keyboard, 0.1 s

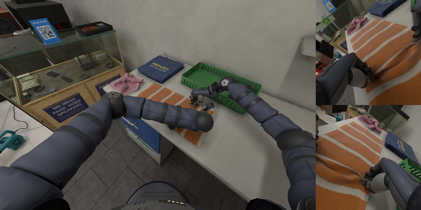R 222 522 468, -11 99 -9, -78 -3 62, 2, tips 16 34 125, 22 52 126, 2 51 125, -13 47 121, -27 49 110. L 104 523 319, 6 99 10, 71 3 -70, 0, tips 16 -35 125, 22 -50 125, 2 -51 125, -12 -47 122, -28 -49 109. Base. Head 0 49. Camera 923, 0 75 66, 100 0 0

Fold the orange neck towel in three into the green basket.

R> r10 e1 x2 L> a1 r10 w1 q1 x1
